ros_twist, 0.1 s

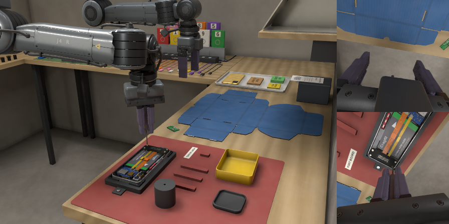R 364 -105 77, 0 1 -100, -76 -65 0, 12. L 330 260 140, 0 0 -100, 0 -100 0, 94. Base. Camera 765 -754 426, -42 83 -37, 89 45 -2

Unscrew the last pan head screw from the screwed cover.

right_twist: {linear: {x: -0.007, y: -0.007, z: -0.011}, angular: {x: -0.01, y: 0.09, z: -2.16}}
right_gripper: {position: 0.000}
left_twist: {linear: {x: 0.000, y: 0.000, z: 0.000}, angular: {x: 0.00, y: 0.00, z: 0.00}}
left_gripper: {position: 0.094}
cmd_vel: {linear: {x: 0.000, y: 0.000}, angular: {z: 0.00}}
